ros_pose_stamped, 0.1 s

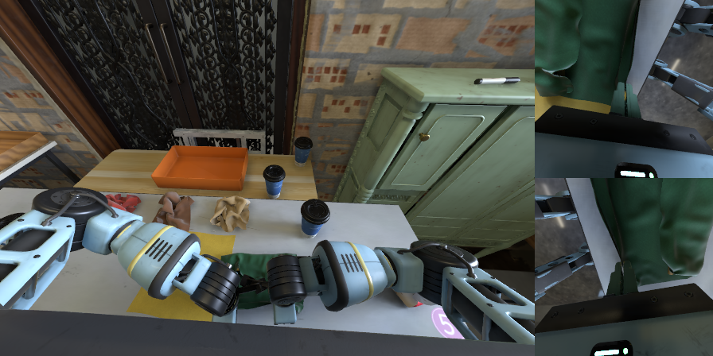R 269 -26 36, 0 -1 -100, 100 9 0, 2. L 247 102 34, 0 -2 -100, -100 -9 0, 2. Base. Head 3 45. Camera 162 4 629, 71 4 -71, 5 -100 0
right_pose: {position: {x: 0.2685, y: -0.0264, z: 0.0362}, orientation: {x: 0.673, y: 0.739, z: -0.002, w: 0.002}}
right_gripper: {position: 0.0022}
left_pose: {position: {x: 0.2468, y: 0.1024, z: 0.0344}, orientation: {x: 0.739, y: -0.673, z: 0.004, w: 0.007}}
left_gripper: {position: 0.0017}
base: {forward: 0.0000, left: 0.0000, turn_left: 0.000}
head: {pan: 0.054, tilt: 0.786}

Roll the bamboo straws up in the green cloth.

right_pose: {position: {x: 0.2683, y: -0.0271, z: 0.0358}, orientation: {x: 0.673, y: 0.739, z: -0.003, w: 0.003}}
right_gripper: {position: 0.0038}
left_pose: {position: {x: 0.2464, y: 0.1028, z: 0.0339}, orientation: {x: 0.740, y: -0.672, z: 0.003, w: 0.006}}
left_gripper: {position: 0.0000}
